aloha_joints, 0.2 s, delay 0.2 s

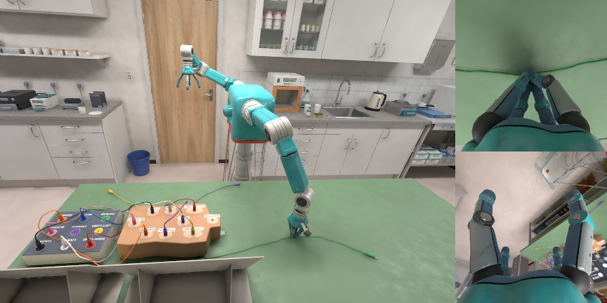R joints 104 45 -53 91 113 -115 -13, 398 -125 1343, -1 0 -100, 0 100 0, 126, tips 0 -73 123, 72 0 123, 0 72 123, -72 0 123. L joints -18 101 -94 79 46 32 -93, -113 719 868, 1 0 -100, 70 71 0, 0, tips 0 3 124, 5 0 127, 0 -4 127, -5 0 127. Torso joints 565. Base. Camera 277 1350 1625, -10 -88 -47, -100 9 5
[-0.316, 1.760, -1.646, 1.384, 0.809, 0.551, -1.623, 0.00, 0.000, 0.003, 0.124, 0.005, 0.000, 0.127, 0.000, -0.004, 0.127, -0.005, 0.000, 0.127, 1.814, 0.783, -0.927, 1.589, 1.969, -2.012, -0.226, 1.00, 0.000, -0.073, 0.123, 0.072, 0.000, 0.123, 0.000, 0.072, 0.123, -0.072, 0.000, 0.123, 0.565, 0.000, 0.000, 0.000]

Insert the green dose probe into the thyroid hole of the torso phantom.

[-0.456, 1.753, -1.642, 1.565, 1.183, 0.563, -2.065, 0.00, 0.000, -0.033, 0.088, -0.048, 0.000, 0.064, 0.000, 0.049, 0.063, 0.049, 0.000, 0.062, 1.815, 0.783, -0.926, 1.588, 1.969, -2.013, -0.225, 1.00, 0.000, -0.073, 0.123, 0.072, 0.000, 0.123, 0.000, 0.072, 0.123, -0.072, 0.000, 0.123, 0.564, 0.000, 0.000, 0.000]
